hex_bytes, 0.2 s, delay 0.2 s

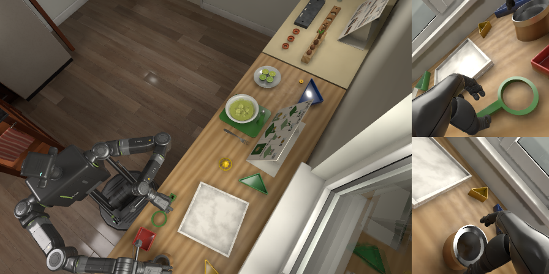R -334 1292 -131, 0 100 0, 96 0 -27, 96, tips 15 -12 123, 23 106 124, 6 106 125, -9 40 66, -21 39 60. L -338 1331 156, 0 100 0, -86 0 51, 39, tips 15 -20 124, 24 -73 125, 6 -74 125, -10 -40 66, -22 -39 59. Base. Camera 1387, -7 92 40, 100 8 0

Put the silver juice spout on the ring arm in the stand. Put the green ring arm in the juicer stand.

7FD8068328008008000008008008008008008008008008008008008008008008007FE7FD8BA80080080099F800800800800800800800800800800800800800800800800800800
